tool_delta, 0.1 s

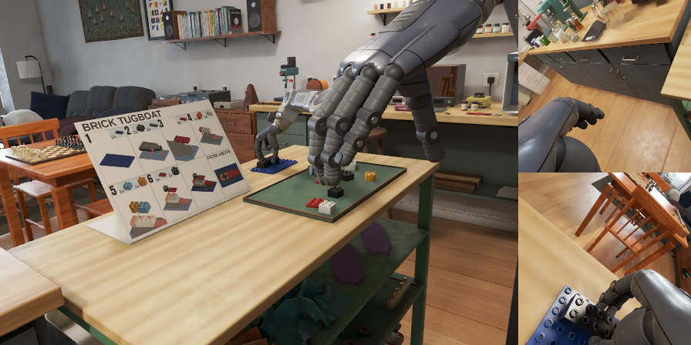R 10 367 1377, 0 100 0, -80 0 60, 27, tips 14 25 124, 24 66 125, 6 67 125, -10 43 56, -22 42 51. L 106 101 362, 0 100 0, 97 0 26, 96, tips 15 12 123, 21 -106 124, 4 -106 125, -13 -107 122, -28 -104 102. Base. Camera 396, -2 29 96, 100 6 0

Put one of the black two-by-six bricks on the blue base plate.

R500500502500500500486t502515497i499493498m500493498r500499500l501499500 L501500500 B500500500
